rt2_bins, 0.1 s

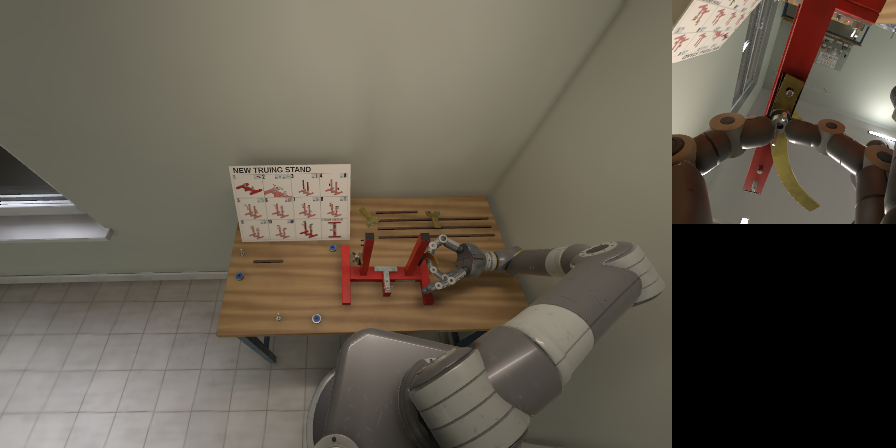R 480 -26 147, -17 98 -1, -95 -17 -26, 7, tips 0 -20 158, 30 99 175, 0 11 160, -30 95 176. Base. Camera 9 172 982, 54 12 -83, 22 -98 0

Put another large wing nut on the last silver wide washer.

0 128 127 128 128 128 128 235 128 127 128 128 128 128 128 129 128 128 128 128 128 128 128
